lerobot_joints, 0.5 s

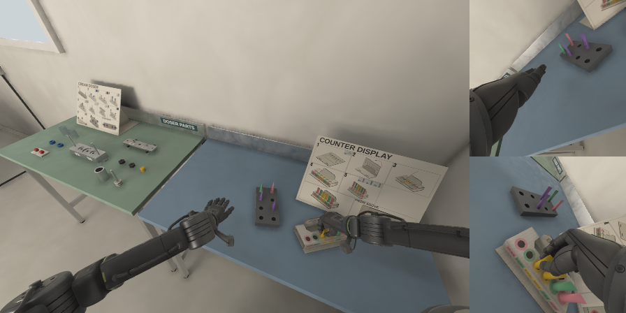R joints 49 89 -96 112 20 -18 60, 380 -401 64, 1 -4 -100, 97 23 0, 2, tips 12 32 104, 19 45 105, 5 46 105, -9 36 47, -18 35 42. L joints 44 22 -75 108 14 -72 55, 463 -41 114, 8 -3 -100, -90 43 -9, 25, tips 46 -87 62, 23 -121 81, 4 -129 86, -15 -122 82, -33 -103 71. Torso joints 861. Base. Camera 136 -21 691, 74 -17 -65, -22 -98 0
{"right_j1.pos": 48.7, "right_j2.pos": 88.9, "right_j3.pos": -95.7, "right_j4.pos": 112.3, "right_j5.pos": 19.6, "right_j6.pos": -18.4, "right_j7.pos": 60.2, "right_grip.pos": 2, "right_thumb_x.pos": 11.7, "right_thumb_y.pos": 31.7, "right_thumb_z.pos": 104.0, "right_index_x.pos": 19.3, "right_index_y.pos": 45.3, "right_index_z.pos": 104.9, "right_middle_x.pos": 4.9, "right_middle_y.pos": 46.3, "right_middle_z.pos": 105.0, "right_ring_x.pos": -8.7, "right_ring_y.pos": 35.8, "right_ring_z.pos": 47.1, "right_little_x.pos": -18.4, "right_little_y.pos": 35.1, "right_little_z.pos": 42.5, "left_j1.pos": 43.8, "left_j2.pos": 22.0, "left_j3.pos": -75.1, "left_j4.pos": 107.9, "left_j5.pos": 14.2, "left_j6.pos": -71.6, "left_j7.pos": 55.2, "left_grip.pos": 31, "left_thumb_x.pos": 46.2, "left_thumb_y.pos": -87.4, "left_thumb_z.pos": 62.0, "left_index_x.pos": 22.5, "left_index_y.pos": -120.5, "left_index_z.pos": 81.2, "left_middle_x.pos": 3.9, "left_middle_y.pos": -129.1, "left_middle_z.pos": 85.5, "left_ring_x.pos": -14.6, "left_ring_y.pos": -121.9, "left_ring_z.pos": 81.7, "left_little_x.pos": -33.4, "left_little_y.pos": -103.4, "left_little_z.pos": 71.2, "t1.pos": 861.5, "forward.pos": 0.0, "left.pos": 0.0, "turn_left.pos": 0.0}

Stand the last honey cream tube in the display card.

{"right_j1.pos": 48.5, "right_j2.pos": 88.6, "right_j3.pos": -95.8, "right_j4.pos": 111.8, "right_j5.pos": 18.9, "right_j6.pos": -18.1, "right_j7.pos": 60.9, "right_grip.pos": 6, "right_thumb_x.pos": 11.7, "right_thumb_y.pos": 30.2, "right_thumb_z.pos": 104.3, "right_index_x.pos": 20.2, "right_index_y.pos": 47.1, "right_index_z.pos": 105.1, "right_middle_x.pos": 4.9, "right_middle_y.pos": 48.5, "right_middle_z.pos": 105.0, "right_ring_x.pos": -9.0, "right_ring_y.pos": 35.2, "right_ring_z.pos": 46.9, "right_little_x.pos": -18.1, "right_little_y.pos": 35.1, "right_little_z.pos": 42.4, "left_j1.pos": 43.8, "left_j2.pos": 22.0, "left_j3.pos": -75.1, "left_j4.pos": 107.9, "left_j5.pos": 14.2, "left_j6.pos": -71.6, "left_j7.pos": 55.2, "left_grip.pos": 31, "left_thumb_x.pos": 46.3, "left_thumb_y.pos": -87.4, "left_thumb_z.pos": 62.0, "left_index_x.pos": 22.5, "left_index_y.pos": -120.6, "left_index_z.pos": 81.0, "left_middle_x.pos": 4.1, "left_middle_y.pos": -129.1, "left_middle_z.pos": 85.3, "left_ring_x.pos": -14.5, "left_ring_y.pos": -121.9, "left_ring_z.pos": 81.7, "left_little_x.pos": -33.5, "left_little_y.pos": -103.7, "left_little_z.pos": 71.0, "t1.pos": 861.4, "forward.pos": 0.1, "left.pos": 0.1, "turn_left.pos": 0.0}
